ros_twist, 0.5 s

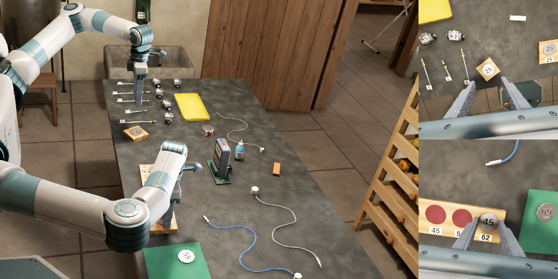R 590 -155 31, -1 0 -100, 3 -100 0, 49. L 527 360 181, 0 0 -100, 3 -100 0, 64. Camera 382 -1207 1072, 24 80 -56, 97 -19 13

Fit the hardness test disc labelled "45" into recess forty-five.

right_twist: {linear: {x: -0.003, y: 0.140, z: 0.054}, angular: {x: 0.00, y: 0.00, z: 0.00}}
right_gripper: {position: 0.041}
left_twist: {linear: {x: 0.000, y: 0.000, z: 0.000}, angular: {x: 0.00, y: 0.00, z: 0.00}}
left_gripper: {position: 0.064}
